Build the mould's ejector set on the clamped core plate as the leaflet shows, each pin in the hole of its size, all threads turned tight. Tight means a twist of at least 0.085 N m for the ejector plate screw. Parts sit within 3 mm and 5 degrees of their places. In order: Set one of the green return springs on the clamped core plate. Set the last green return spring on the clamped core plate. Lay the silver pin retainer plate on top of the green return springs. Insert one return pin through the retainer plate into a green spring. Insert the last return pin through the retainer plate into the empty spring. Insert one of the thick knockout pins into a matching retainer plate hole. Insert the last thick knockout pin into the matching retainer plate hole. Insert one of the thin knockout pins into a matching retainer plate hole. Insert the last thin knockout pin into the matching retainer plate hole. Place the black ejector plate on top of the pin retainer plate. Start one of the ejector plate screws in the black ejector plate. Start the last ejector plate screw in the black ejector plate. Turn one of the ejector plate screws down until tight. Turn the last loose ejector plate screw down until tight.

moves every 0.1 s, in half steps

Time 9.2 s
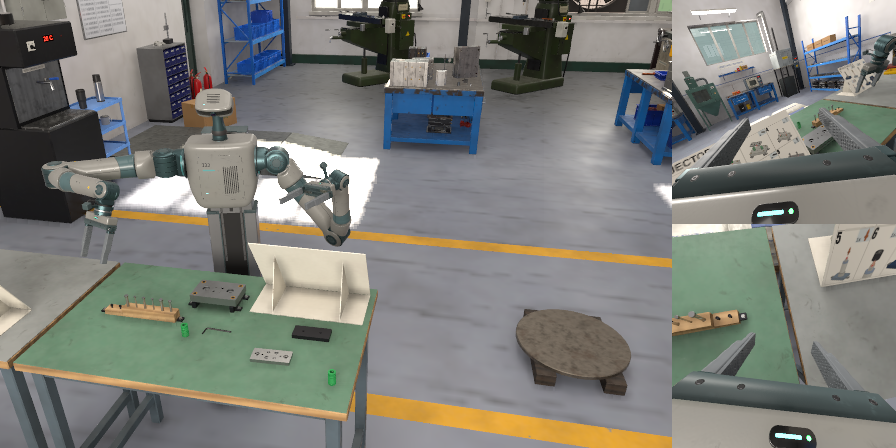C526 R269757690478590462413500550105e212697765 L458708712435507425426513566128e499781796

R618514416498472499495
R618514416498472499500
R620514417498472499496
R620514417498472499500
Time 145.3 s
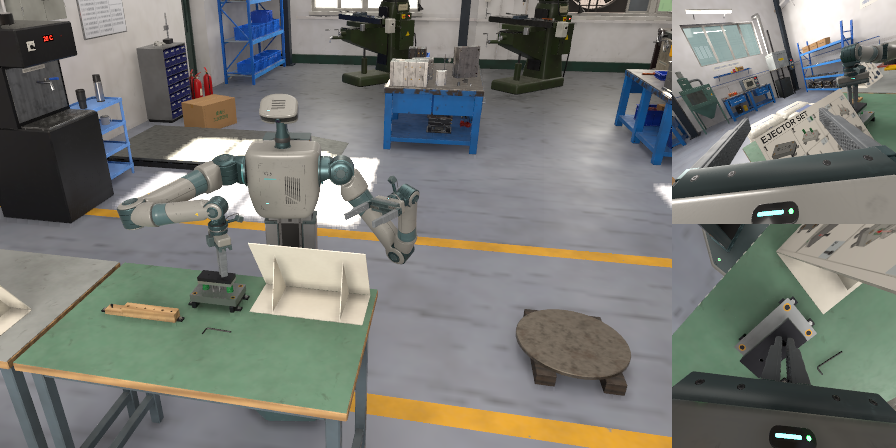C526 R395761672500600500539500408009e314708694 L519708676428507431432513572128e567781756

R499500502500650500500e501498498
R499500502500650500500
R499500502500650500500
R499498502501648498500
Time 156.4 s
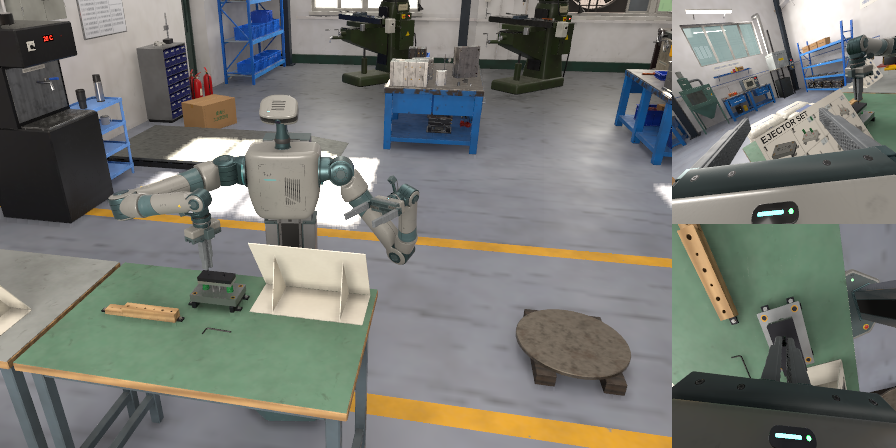C526 R380755675500600500560500580009e302704705 L519708676428507431432513572128e568781755

hold
hold
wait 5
R498502504500498500500
R498504504500494500500
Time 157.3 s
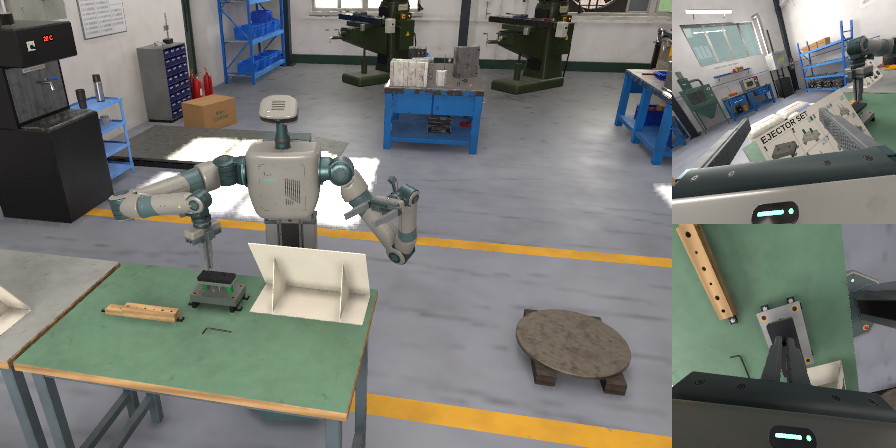C526 R380756675500600500559500580009e302705705 L519708676428507431432513572128e568781755

R498504504500492500500
R498506504
R499510502500496500500
R499514502
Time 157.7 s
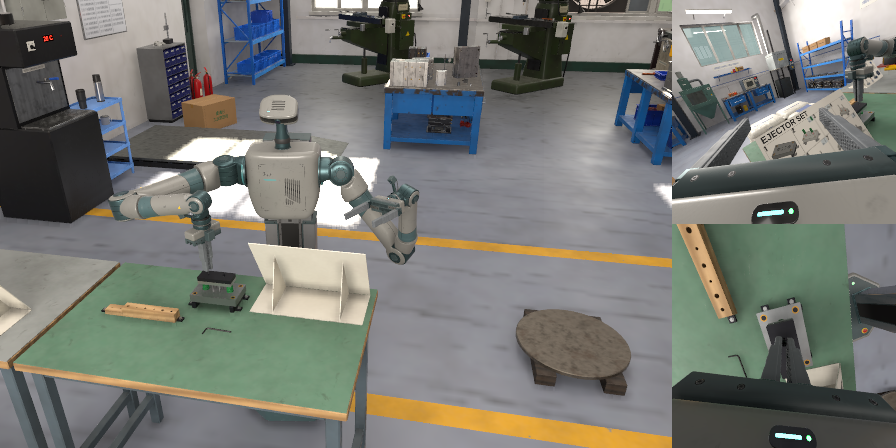C526 R380757675500600500557500582009e302705705 L519708676428507431432513572128e568781755

R499518502
R499518502
R499516502
R501512503
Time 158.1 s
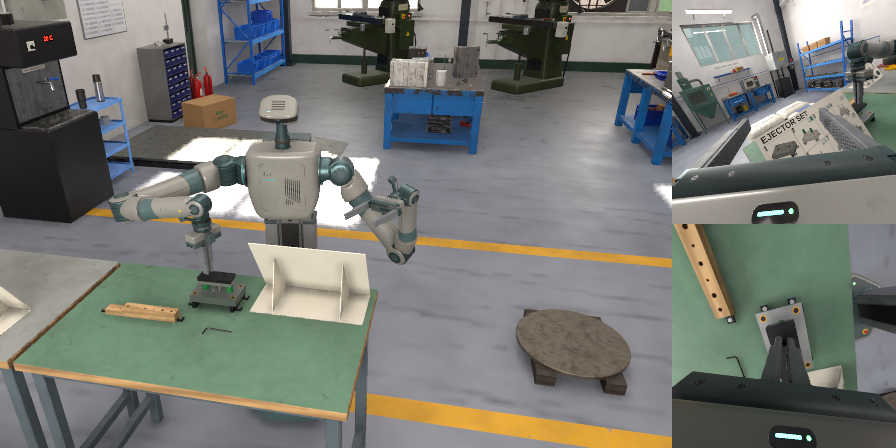C526 R380760675500600500556500583009e302707706 L519708676428507431432513572128e568781755

hold
hold
hold
R499500502500546500500
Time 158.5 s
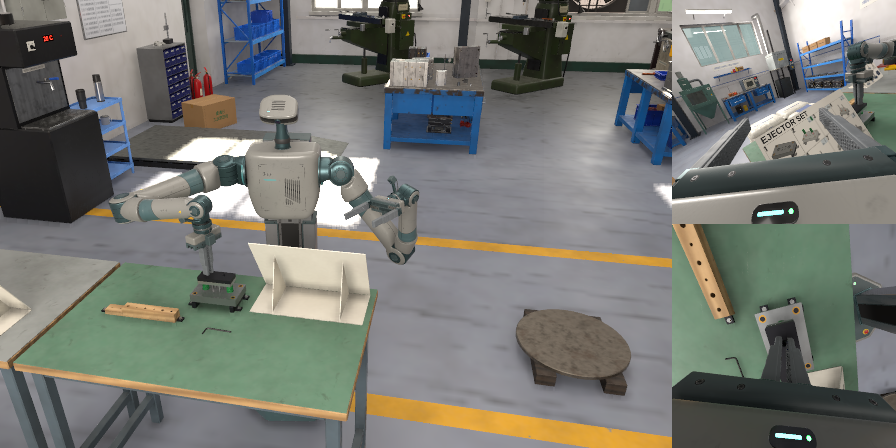C526 R380761675500600500556500583009e302708706 L519708676428507431432513572128e568781755

R499500502500592500500
R499500502500628500500
R499500502500642500500
R499500502500646500500e500500500
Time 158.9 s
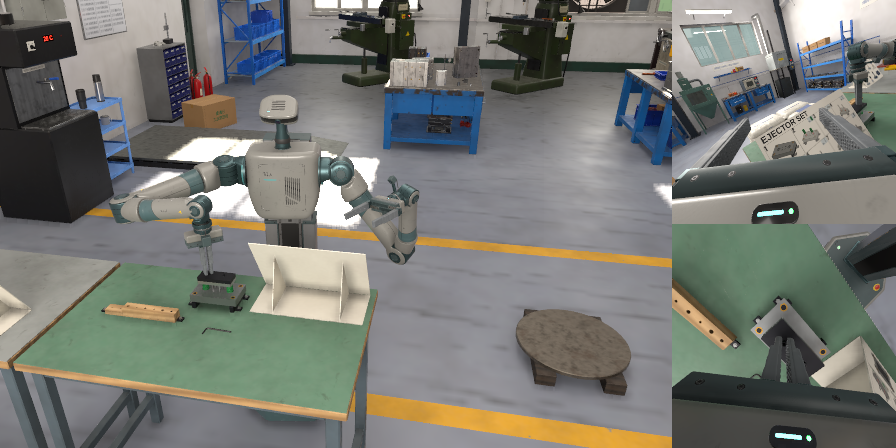C526 R380761675500600500593500537009e302708706 L519708676428507431432513572128e568781755

R499500502500648500500
R499500502500648500500
R499500502500650500500
R499500502500650500500
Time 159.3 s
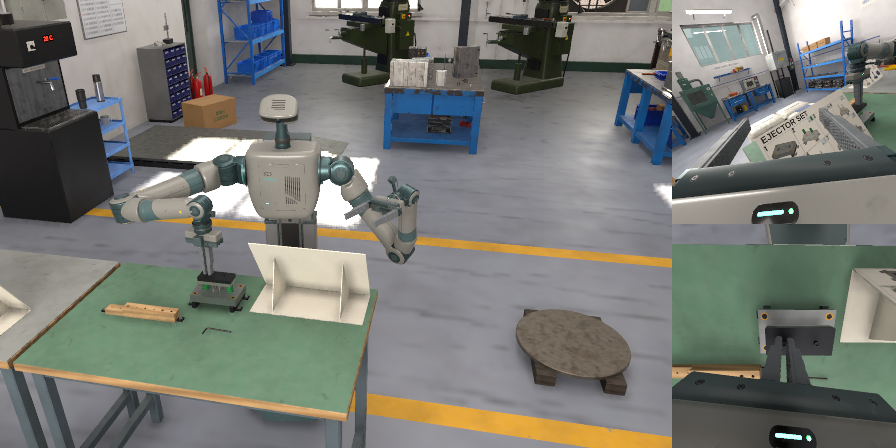C526 R380761675500600500594500466009e302708706 L519708676428507431432513572128e567781756

R499500502500650500500e501498498
R499500502500648500500
R499500502500648500500
R499500502500648500500
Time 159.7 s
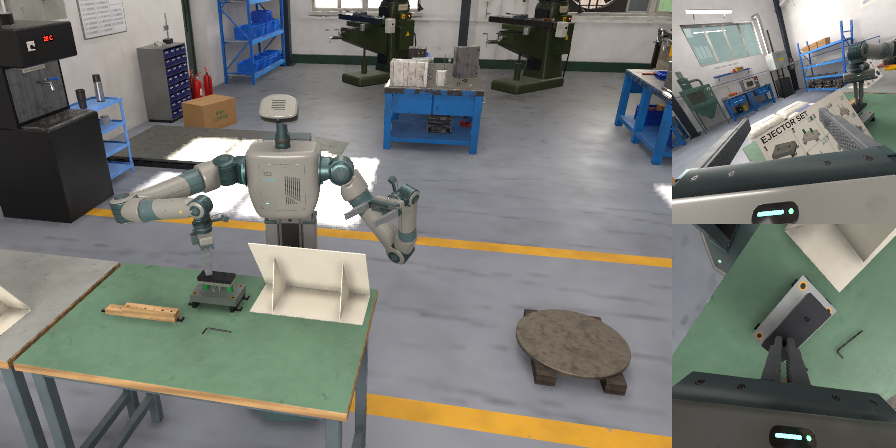C526 R380761675500600500528500404009e302708706 L519708676428507431432513572128e567781756

R499498502500650500500
R498498504500650500500
R498498504501650498500
R498498504501648498500e503498499
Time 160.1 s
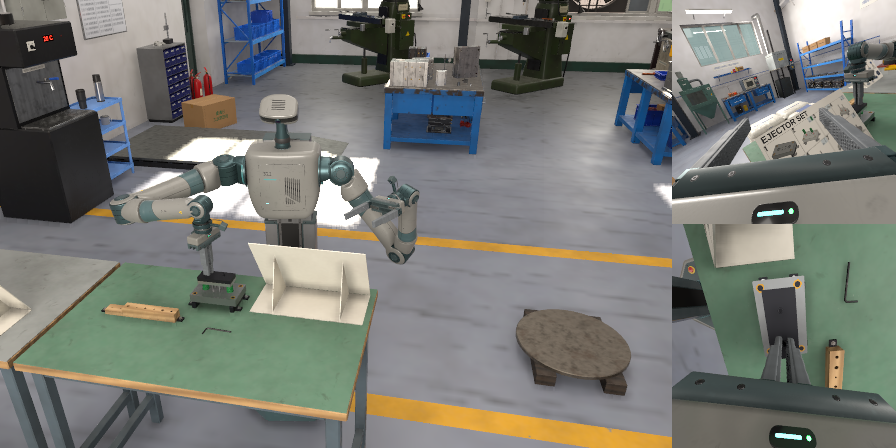C526 R380761675500600500447500415009e302709706 L519708676428507431432513572128e567781756

R498498504501648498500
R498498504502648501500
R498498504502650501500
R498498504502650501500
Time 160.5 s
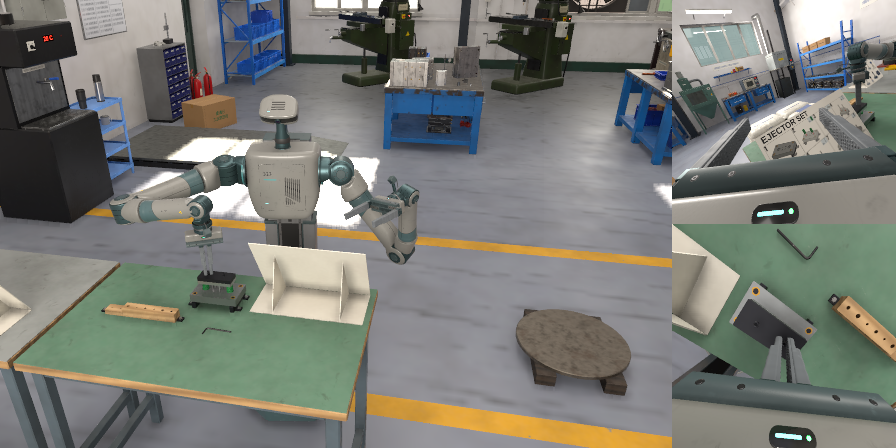C526 R380761675500600500402500482009e302709705 L519708676428507431432513572128e568781755

R498498504500650500500
R498498504500648500500e500500500
R498498504500648500500
R498498504501648498500
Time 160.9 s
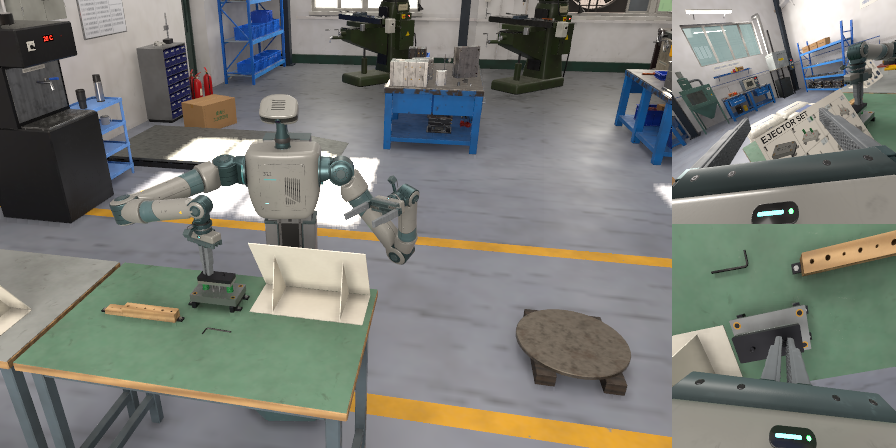C526 R380761675500600500421500561009e303709705 L519708676428507431432513572128e567781756

R499498502500644500500
R499498502500618500500
R501498503500586500500
R501498503500554500500
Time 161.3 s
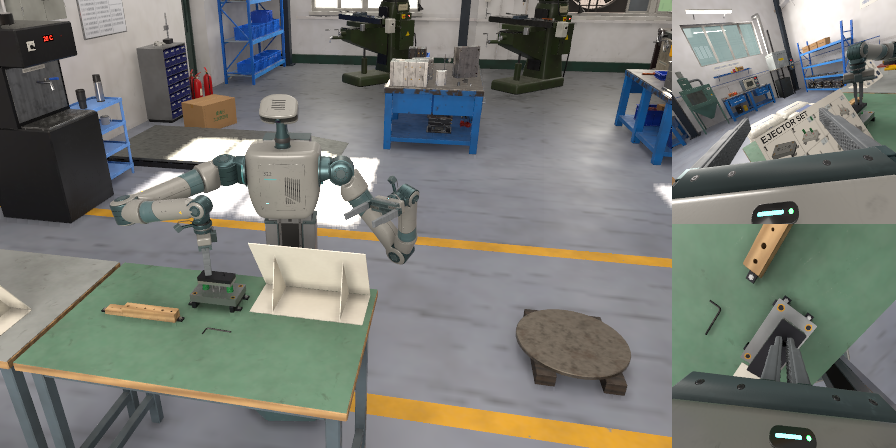C526 R380761675500600500478500598009e303710706 L519708676428507431432513572128e567781756

R501498503500534500510
R499498502500518500508
R499498502500500500500
R499498502500458500500e495494502
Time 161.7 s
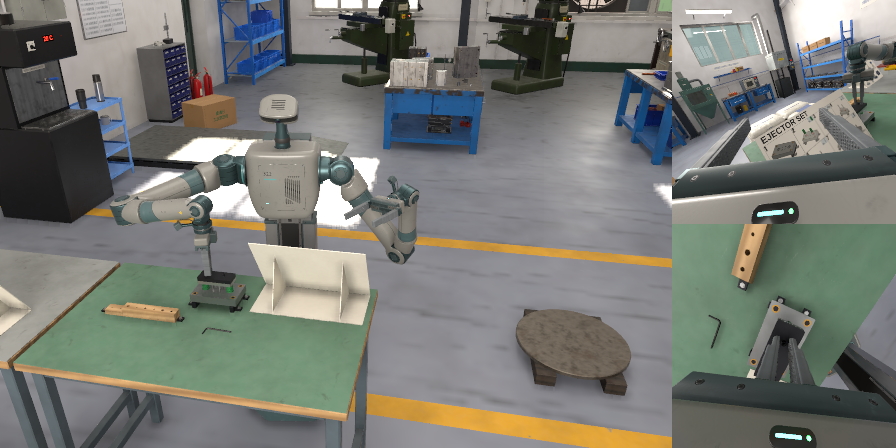C526 R380761675500600501492499600017e303710705 L519708676428507431432513572128e567781756

R499498502500414500500
R499498502498380499500
R501498503498364499500
R501500503500360500500
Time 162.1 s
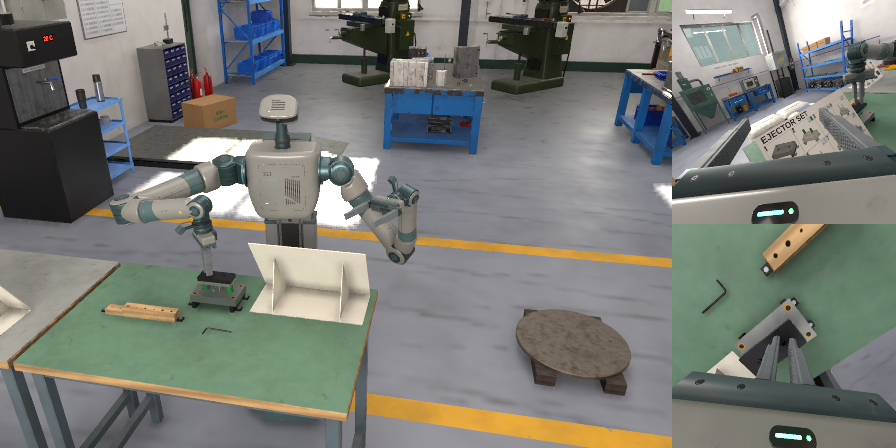C526 R380761675500600500440500580017e302709706 L519708676428507431432513572128e568781755

R501500503500358500500
R499498502500358500500
R499498502500356500500e501492498
R499498502500356500500
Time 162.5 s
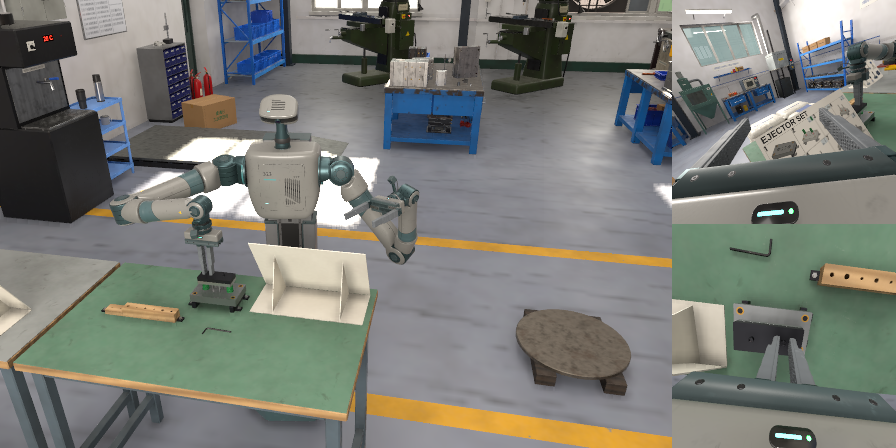C526 R380761675500600500401500513017e302709706 L519708676428507431432513572128e568781755

R499498502499356502500
R499498502499358502500
R499498502500358500500
R499498502500358500500
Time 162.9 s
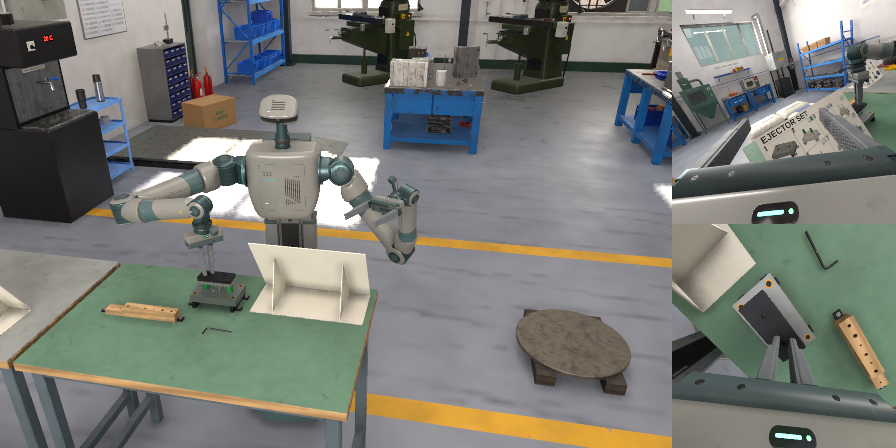C526 R380761675500600500422500438017e302708705 L519708676428507431432513572128e568781755

R499500502500356500500
R499500502498356499500
R501498503498358499500
R501498503500358500500e498492499
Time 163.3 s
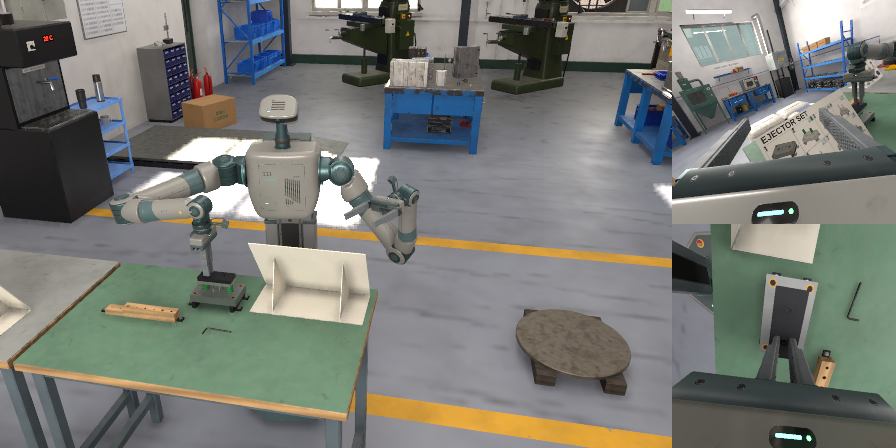C526 R380761675500600500490500400017e302709706 L519708676428507431432513572128e568781755

R501498503500358500500
R499498502500356500500
R499498502498356499500
R499498502498358499500
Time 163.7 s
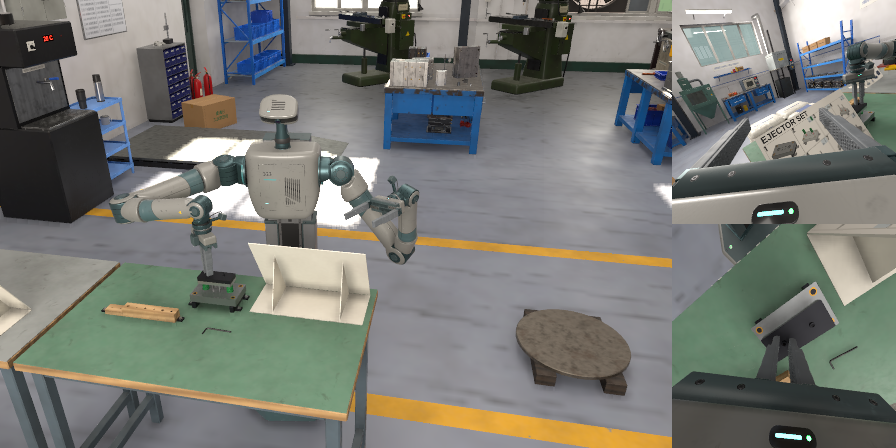C526 R380761675500600501557501418017e302708706 L519708676428507431432513572128e568781755

R499498502498358499500
R499498502500358500500
R499498502499356502500
R501500503500356500500
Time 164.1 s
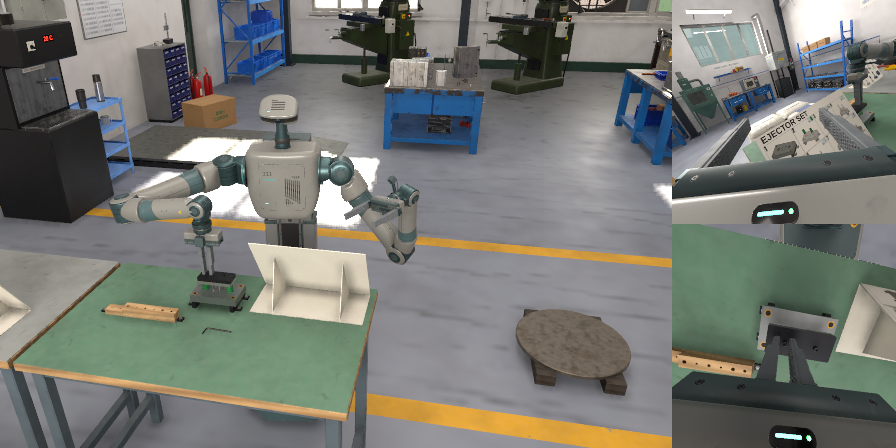C526 R380761675500600501599500484017e302708706 L519708676428507431432513572128e568781755

R501500503500356500500e501496498
R499498502500358500500
R499498502498364499500
R499498502498402499500
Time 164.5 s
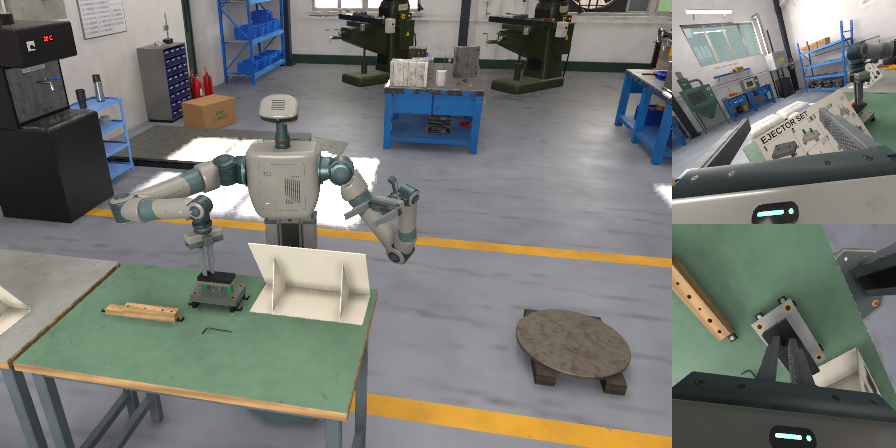C526 R380761675500600501580500560017e302708705 L519708676428507431432513572128e567781756

hold
R499498502500478500500
hold
hold
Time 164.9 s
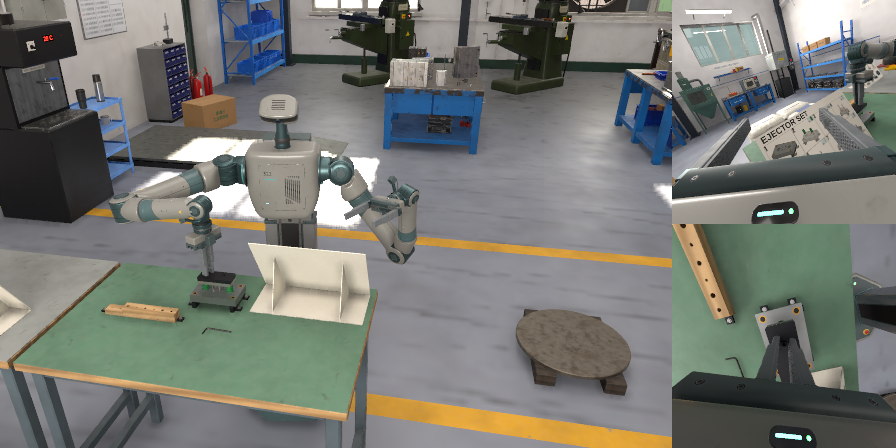C526 R380761675500600500556500583017e302708706 L519708676428507431432513572128e567781756

hold
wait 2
R502498501500500500483
hold
hold
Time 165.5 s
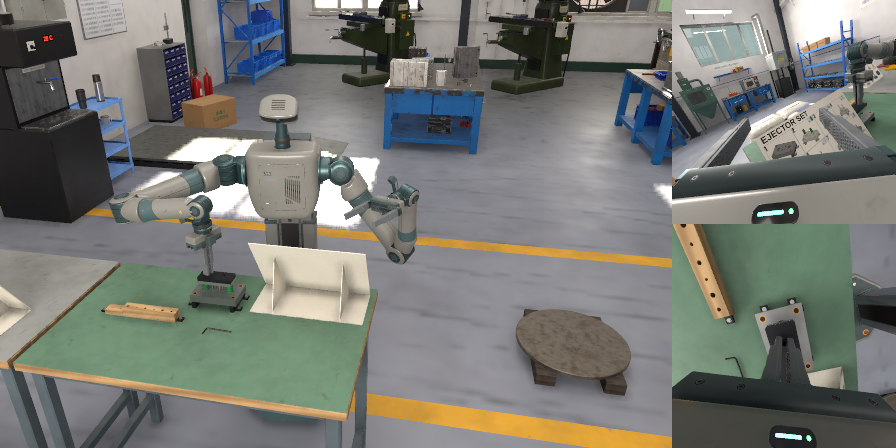C526 R380761675500600500556500583008e302708705 L519708676428507431432513572128e567781756

hold
R502500501500508500500
R502500501500546500500
R501500503500592500500
R501500503498626499500
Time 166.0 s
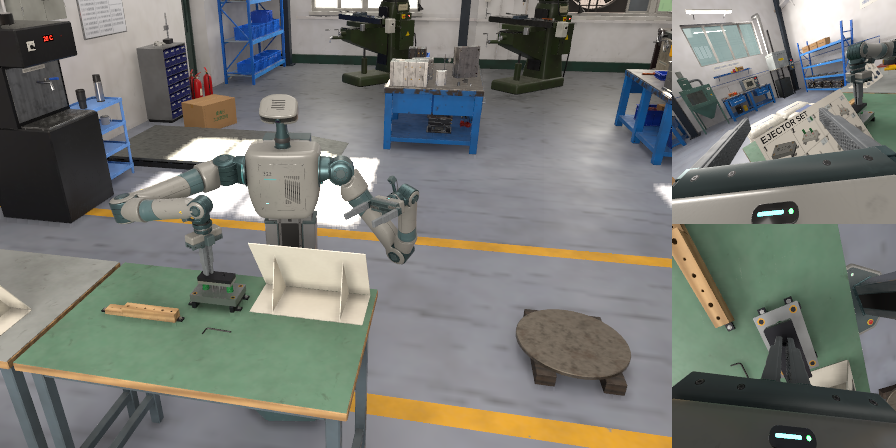C526 R380761675500600501572500570008e303708705 L519708676428507431432513572128e567781756

R502500501498642499500e500498500
R500500500500646500500
R500498500500648500500
R500498500500648500500
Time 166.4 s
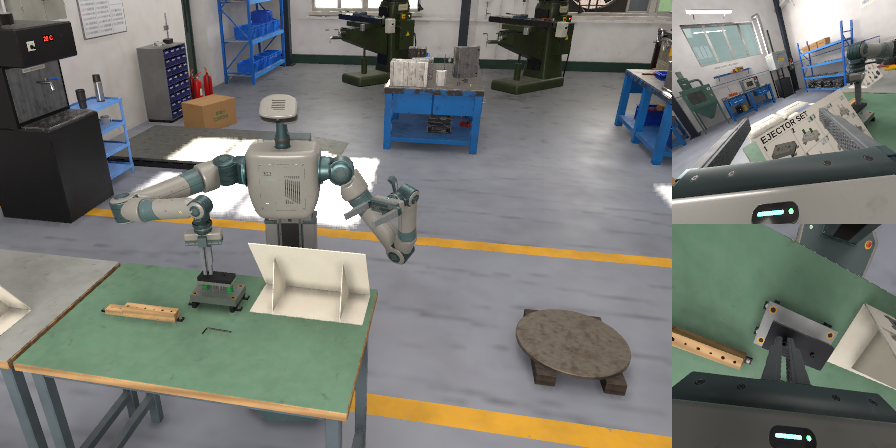C526 R380761675500600501600500507008e302708705 L519708676428507431432513572128e567781756

R499498502498648499500
R499498502498648499500
R499498502500650500500
R499498502500650500500
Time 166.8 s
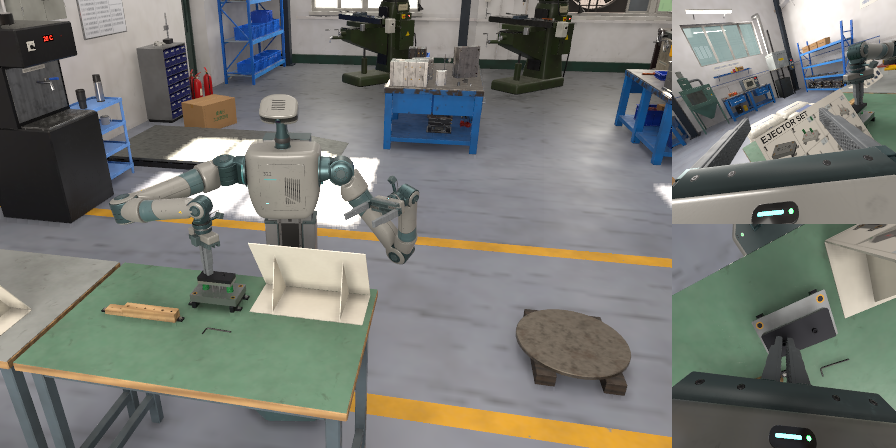C526 R380761675500600500565500424008e302709706 L519708676428507431432513572128e567781756

R499498502500650500500e504500497
R499498502500648500500
R499498502500648500500
R499498502500648500500
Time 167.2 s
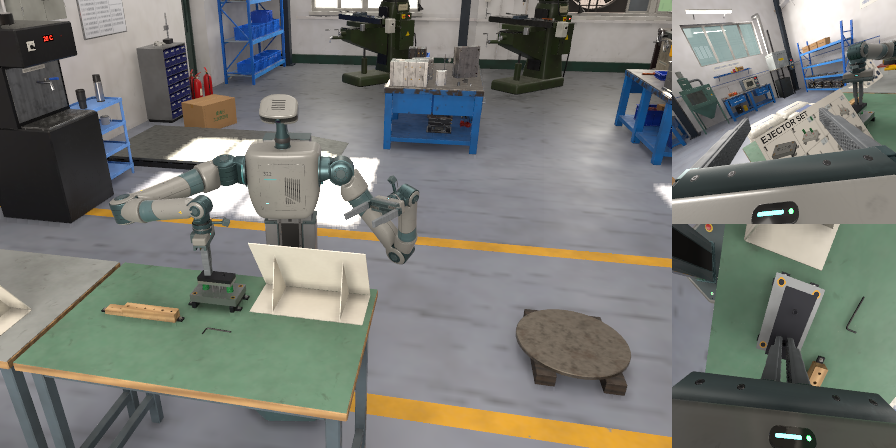C526 R380761675500600500497500400008e302709706 L519708676428507431432513572128e567781756

R499498502500650500500e501498498
R499498502500650500500
R499498502500650500500
R499498502500648500500
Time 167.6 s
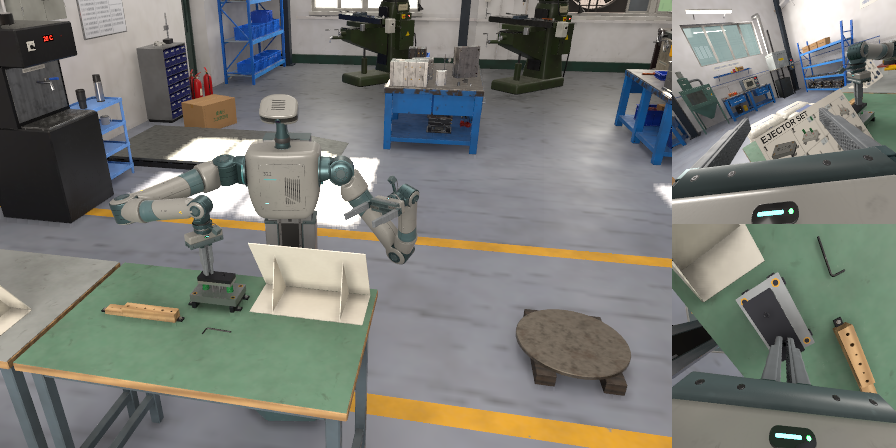C526 R380761675500600500417500444008e303709705 L519708676428507431432513572128e567781756

R499498502500648500500
R501498503501650498500
R501498503501650498500e500498500
R501498503500650500500
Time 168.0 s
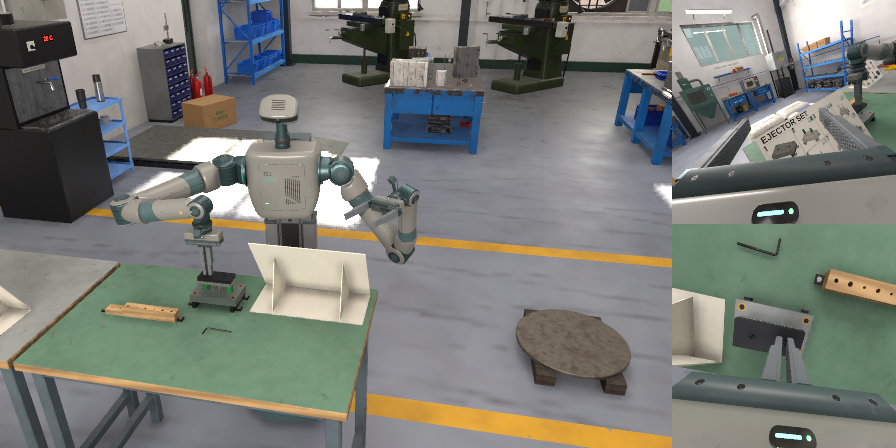C526 R380762675500600500401500513008e303709705 L519708676428507431432513572128e567781755

R501498503500648500500
R501498503500648500500
R501498503498644499500
R501498503498618499500
